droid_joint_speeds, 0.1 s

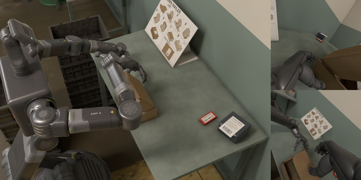R joints 86 20 -86 108 49 -72 63, 466 55 250, 9 4 -99, 87 48 10, 57, tips 15 11 124, 21 83 125, 4 83 125, -12 83 121, -27 86 109. L joints 57 27 -76 32 -28 66 143, 548 144 61, -41 -78 -47, -88 47 0, 83, tips 15 2 125, 21 -96 125, 3 -96 126, -12 -96 121, -27 -97 106. Torso joints 355. Base. Camera 72 -1005 1415, 25 60 -76, 91 -41 -3

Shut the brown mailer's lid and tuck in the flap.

[-0.12, 0.02, -0.08, 0.09, -0.18, 0.02, 0.10, 0.40, 0.000, 0.000, 0.000, 0.000, 0.000, 0.000, 0.000, 0.000, 0.000, 0.000, 0.000, 0.000, 0.000, 0.000, 0.000, -0.04, 0.00, -0.01, 0.18, -0.01, -0.17, 0.04, 0.13, 0.000, 0.000, 0.000, 0.000, 0.000, 0.000, 0.000, 0.000, 0.000, 0.000, 0.000, 0.000, 0.000, 0.000, 0.000, 0.000, 0.000, 0.000, 0.00]
